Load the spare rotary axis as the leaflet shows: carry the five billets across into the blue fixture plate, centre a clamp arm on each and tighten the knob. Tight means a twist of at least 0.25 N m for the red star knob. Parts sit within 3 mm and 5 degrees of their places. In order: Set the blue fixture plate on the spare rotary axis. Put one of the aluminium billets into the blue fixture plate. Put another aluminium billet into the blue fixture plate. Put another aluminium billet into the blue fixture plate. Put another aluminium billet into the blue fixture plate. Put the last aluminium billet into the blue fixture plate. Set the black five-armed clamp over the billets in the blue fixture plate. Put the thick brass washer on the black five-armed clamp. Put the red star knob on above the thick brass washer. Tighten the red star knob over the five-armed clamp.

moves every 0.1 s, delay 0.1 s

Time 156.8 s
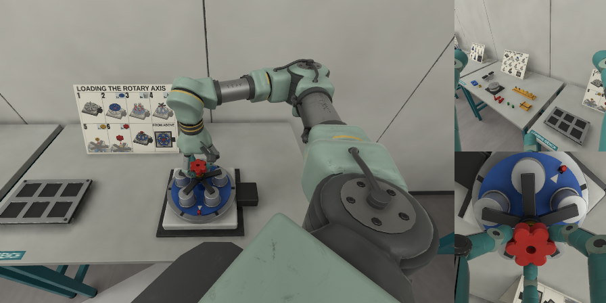C546 R478619349500600500400500490047t500469646i527516646m473516646e547558362 L362509235435507576567457561142t500582647i571459647m429459647e398538128 E454546

R501498499500476500500t500493500i507504500
R501498499500454500500i502501500m498501500e498489501
R502498499501437500500
R502498499500431500500
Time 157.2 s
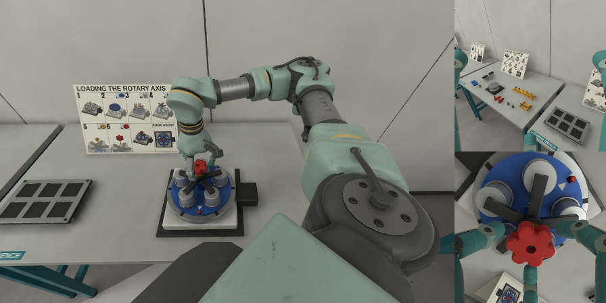C546 R478618349500600500410500457065t500460646i535520646m466520646e547556362 L362509235435507576567457561142t500582647i571459647m429459647e398538128 E454546

R501498499500429500500
R501499500500429500500
R501499500500428500500e497487500
R501499500500428500500
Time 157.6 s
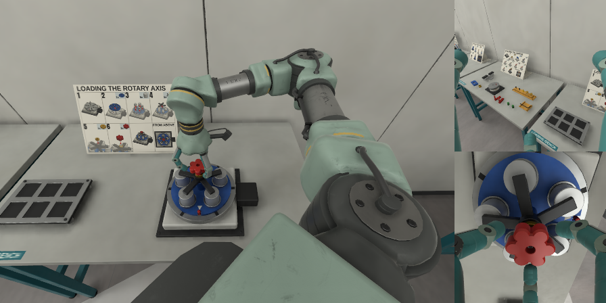C546 R478618349500600500484500401065t500460646i535520646m466520646e547551362 L362509235435507576567457561142t500582647i571459647m429459647e398538128 E454546

R501499499500428500500
R501499499500428500500
R501499499500428500500
R501498499500428500500e498487500
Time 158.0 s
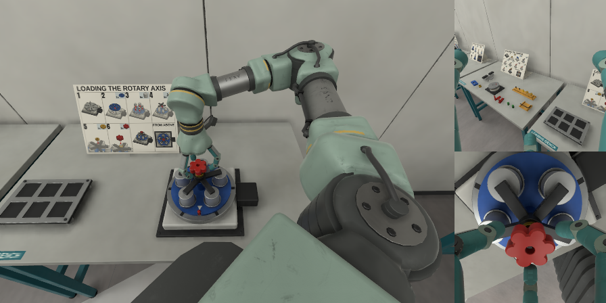C546 R478618349500600500557500418065t500460646i535520646m466520646e547548362 L362509235435507576567457561142t500582647i571459647m429459647e398538128 E454546

R501499500500428500500
R501498500500428501500
R501499500500428500500
R501499499501429500500
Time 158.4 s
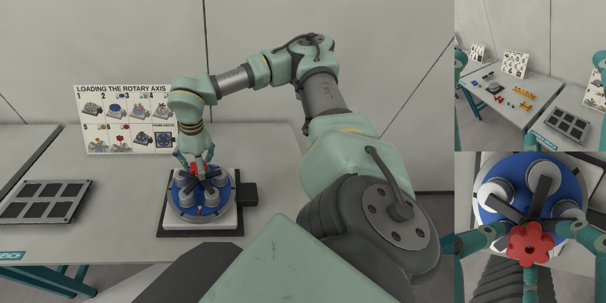C546 R478619349500600500600500502065t500460646i535520646m466520646e546543362 L362510235435507576567457561142t500582647i571459647m429459647e398538128 E454546

R501499499501429500500
R501499499500428500500e496488499
R501499500500428500500
R501499500500428500500
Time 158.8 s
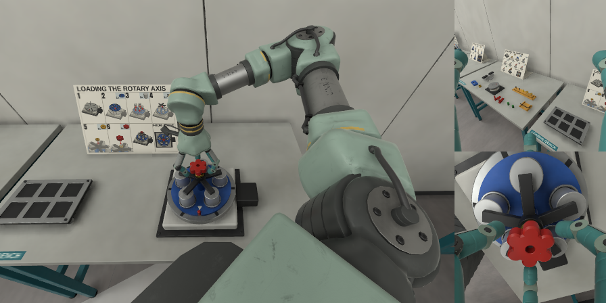C546 R478618349500600500563500578065t500460646i535520646m466520646e544539362 L362509235435507576567457561142t500582647i571459647m429459647e398538128 E454546

R501499500500428500500
R502498500500428500500
R501499500500428500500
R501499500500432500500e495488498
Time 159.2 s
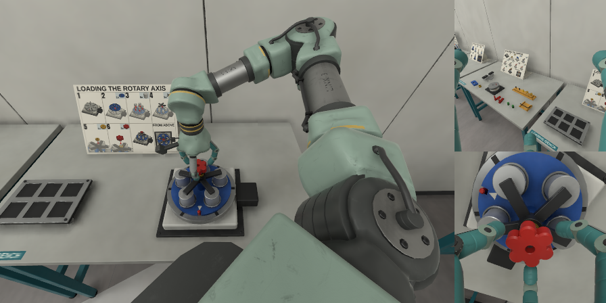C546 R478618349500600500480500598065t500460646i535520646m466520646e544536361 L362509235435507576567457561142t500582647i571459647m429459647e398538128 E454546

R501499499500453500500
R501498499500476500500
hold
hold
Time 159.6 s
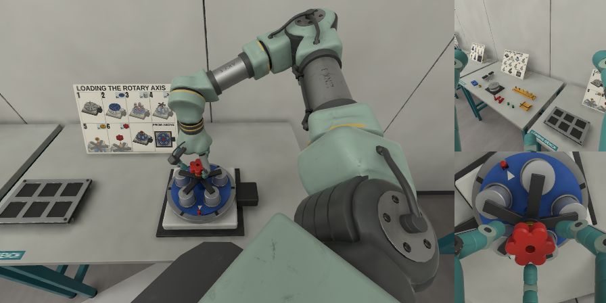C546 R478618349500600500442500582065t500460646i535520646m466520646e543533361 L362509235435507576567457561142t500582647i571459647m429459647e398537128 E454546

hold
R501500500t500504500i497498500m503498500
R501501500i496498500
Rt500504500i496498500m503498500
Rt500504500i496498500m503498500
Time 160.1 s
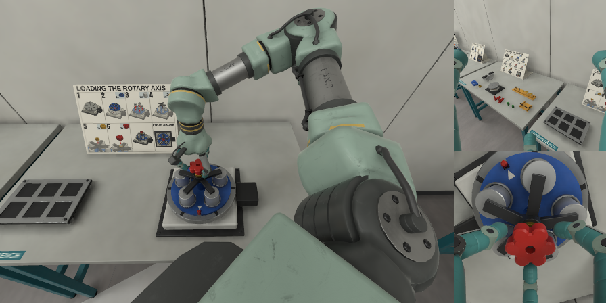C546 R478618349500600500442500582058t500463646i532519646m468519646e543533361 L362509235435507576567457561142t500582647i571459647m429459647e398537128 E454546

Rt500504500i496498500m503498500
R502499499500504500500t500504500i496498500m503498500
R502499499500524500500t500504500i496498500m503498500
R501499500500547500500t500504500i496498500m503498500
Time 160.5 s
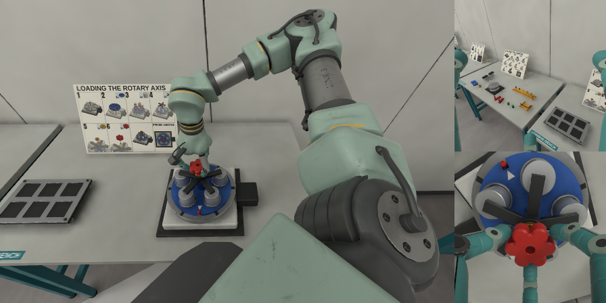C546 R478618349500600500445500583049t500468646i528516646m471517646e543533361 L362509235435507576567457561142t500582647i571459647m429459647e398537128 E454546

R501499500500564500500t500504500i496498500m503498500
R501499500500570500500t500505499i493497498m505497499
R501499500500572500500t500516494i479488491m520489492
R501499500500572500500t500527487i467481480m532482481
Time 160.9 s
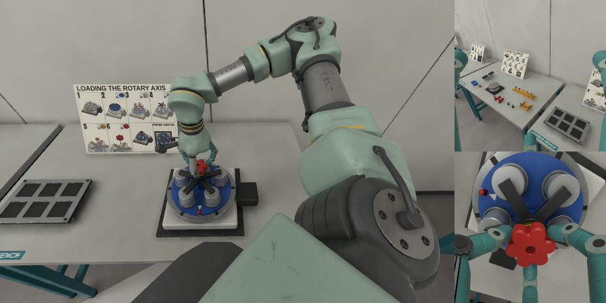C546 R478618349500600500526500596041t500471646i525514646m476515646e544537361 L362509235435507576567457561142t500582647i571459647m429459647e398537128 E454546

R502499500500572500500t500529485i466480477m533480479e501508501
R502498500500572500500m531482480
R502498500501572500500
R501498500501572500500
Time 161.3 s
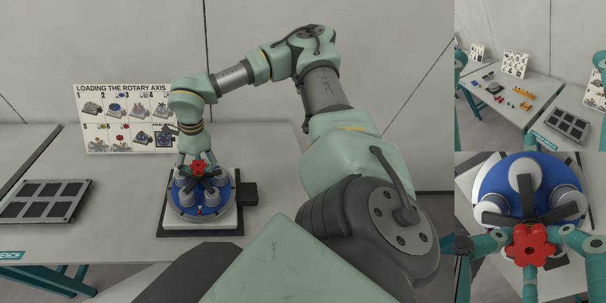C546 R478619349500600500586500551037t500473645i523513645m477513645e545540362 L362509235435507576567457561142t500582647i571459647m429459647e398537128 E454546

R501498500501572500500
R501498500500572501500
R502498500500572501500
R502498500500572501500e500509500
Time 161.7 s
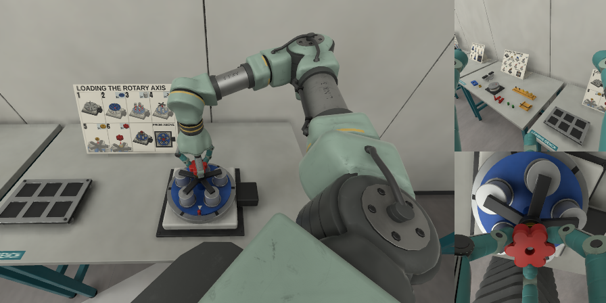C546 R478619349500600500594500467037t500473645i523513645m477513645e546544362 L362509235435507576567457561142t500582647i571459647m429459647e398537128 E454546

R501498500500572500500
R501498500500572500500
R501498500500572500500
R501498500500572500500
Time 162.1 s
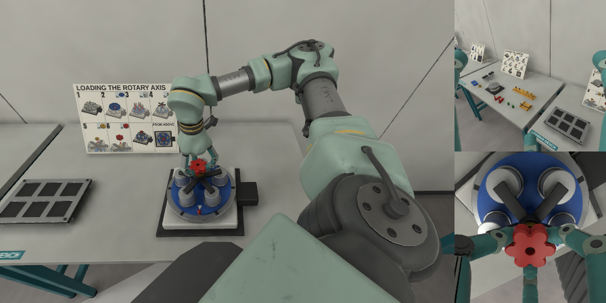C546 R478618349500600500525500403037t500474645i523513645m477513645e547548362 L362509235435507576567457561142t500582647i571459647m429459647e399537128 E454546

R501498500500572500500
R502498500500572500500 L502499499
R502498500500572500500e501508500
R501498500501572500500
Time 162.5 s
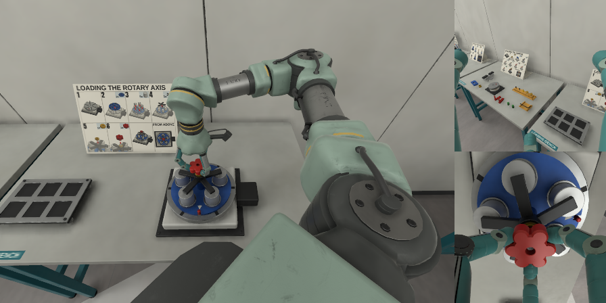C546 R478618349500600500451500413037t500474645i523513645m477514645e547552362 L362509235435507576567457561142t500582647i571459647m429459647e399537128 E454546

R501498500500572500500
R501498500500568500500
R502498500500548500500
hold
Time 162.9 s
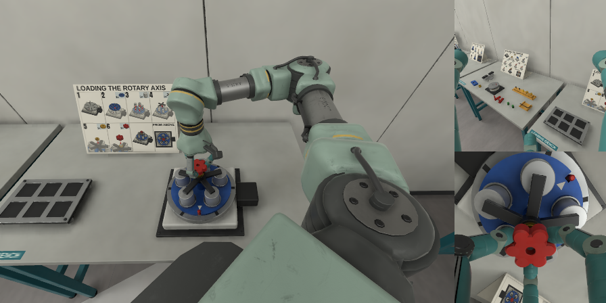C546 R478619349500600500402500478037t500474645i523513645m477514645e547556362 L362509235435507576567457561142t500582647i571459647m429459647e398537128 E454546

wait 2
Ri468480478m530481480
Rt500520491i475484486m523485487
Rt500507498i491494497m509494497
Rt500499500i500501500m499500500
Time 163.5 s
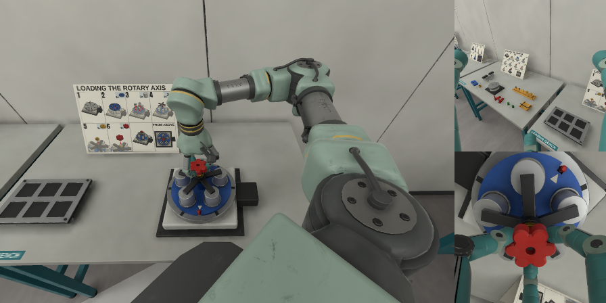C546 R478619349500600500400500491038t500473645i524513646m477514645e548557362 L362509235435507576567457561142t500582647i571459647m429459647e398537128 E454546

Rt500498500i501501500m498501500
R502499500500499500500t500497500i502501500m498501500
Rt500497500i503501500m497502500
R501499499500499500500t500490501i509505500m491505501
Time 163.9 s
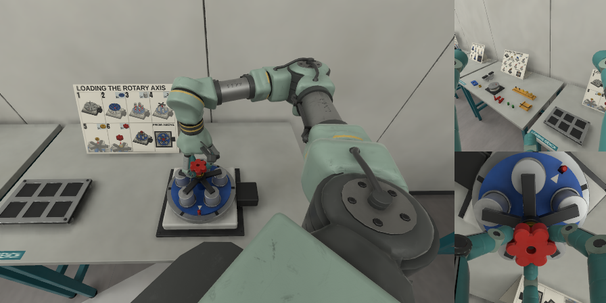C546 R478619349500600500400500490045t500469646i527515646m474516645e548557362 L362509235435507576567457561142t500582647i571459647m429459647e398537128 E454546

R501499499i510506500m490505501
R501499499500495500500i507504500m493503500
R501498499500476500500t500497500i502502500m497501500
R501498499500454500500
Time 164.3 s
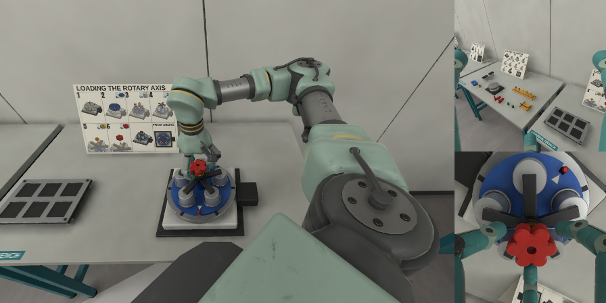C546 R478619349500600500401500486064t500461647i535520646m466520646e547557362 L362509235435507576567457561142t500582647i571459647m429459647e398537128 E454546

R501497500500437501500
R501498500500431500500
R501498500501429500500e498485499
R501499499501428500500
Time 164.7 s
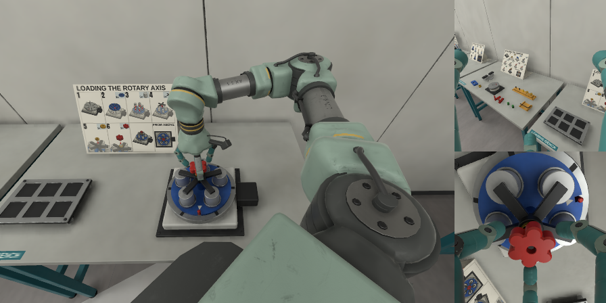C546 R478618349500600500444500417064t500460646i535521646m465520646e547553362 L362509235435507576567457561142t500582647i571459647m429459647e398537128 E454546

R501499499500428500500
R501499499500428500500
R501499500500428500500
R501499500500428500500
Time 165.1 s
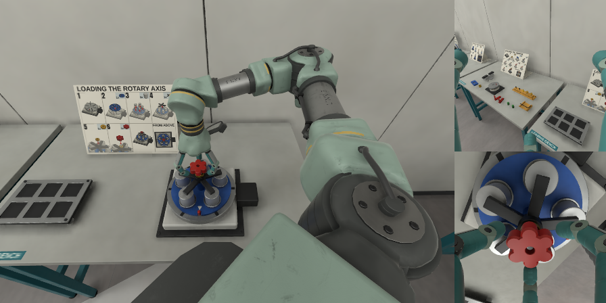C546 R478619349500600500528500404064t500460646i535521646m465520646e547549362 L362510235435507576567457561142t500582647i571459647m429459647e398538128 E454546

R501499500500428500500
R501499499501428500500e497488500
R501498499501428500500
R501498499501428500500
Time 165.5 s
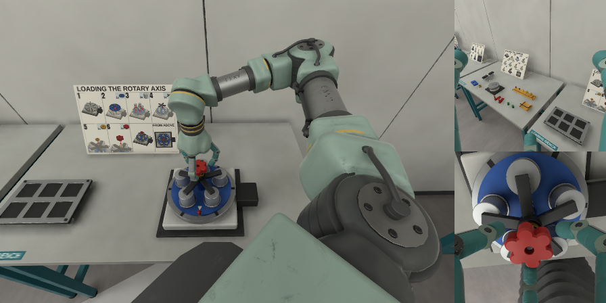C546 R478619349500600500587500450064t500460646i535521646m465520646e546547362 L362510235435507576567457561142t500582647i571459647m429459647e398538128 E454546

R501499500500429500500
R501499500500429500500
R501499500500429500500e496488499
R501499499500428500500
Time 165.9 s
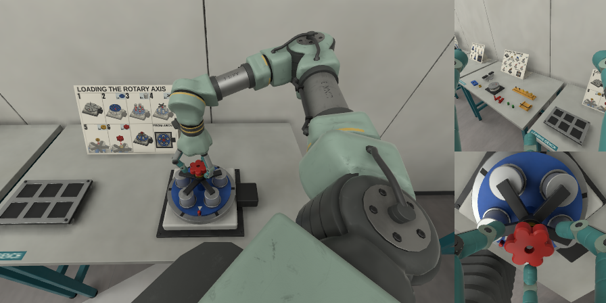C546 R478619349500600500594500534064t500460646i535521646m465520646e546543362 L362510235435507576567457561142t500582647i571459647m429459647e398539128 E454546

R501499499500428500500
R501498499500428500500
R501498500501428500500
R501499500501428500500
